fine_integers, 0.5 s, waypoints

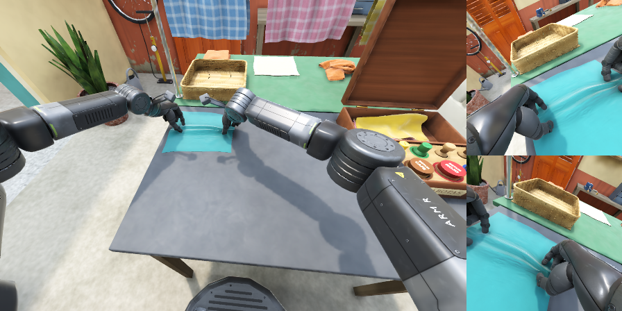R 667 92 814, -1 27 -96, 100 0 -1, 8, tips 16 34 122, 16 69 124, 6 44 72, -10 40 64, -21 39 58. L 673 267 816, 0 -27 -96, -100 0 0, 14, tips 15 -28 125, 15 -70 126, 6 -43 74, -10 -40 66, -21 -39 59. Base. Head 5 42. Camera 143 9 1285, 64 6 -76, 9 -100 -1
66669,9219,81380,-20734,-20675,-2791,770,1615,3375,12159,1615,6899,12417,609,4390,7239,-995,4036,6420,-2147,3937,5786,67261,26690,81556,20687,-20744,2863,1362,1537,-2791,12461,1511,-6972,12645,604,-4335,7390,-1023,-4031,6597,-2117,-3902,5949,0,0,0,862,7346

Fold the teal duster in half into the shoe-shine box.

66475,9287,81149,-20704,-20681,-2736,0,1603,4270,12076,1650,5683,12206,615,4396,6657,-984,4019,5845,-2095,4018,5330,66964,26721,81105,20667,-20684,2701,0,1657,-4921,11732,1839,-4257,11800,610,-4344,6848,-1016,-4022,6053,-2027,-4009,5507,-4,-4,2,870,7347
